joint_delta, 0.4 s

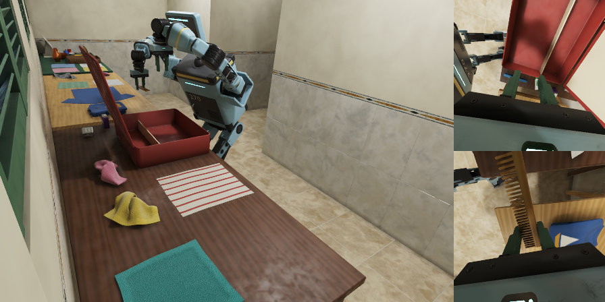R joints 55 128 -16 138 -57 73 133, 291 -392 179, 1 0 -100, 97 -22 1, 32. L joints 156 9 -81 75 -57 111 -31, 438 8 381, 0 0 -100, 96 -27 0, 36. Torso joints 355. Base. Camera 1422 1145 654, -73 -51 -45, -59 80 6

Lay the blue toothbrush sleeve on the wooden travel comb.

R499501502501501501501496 L500502501503500499501500 B496505365
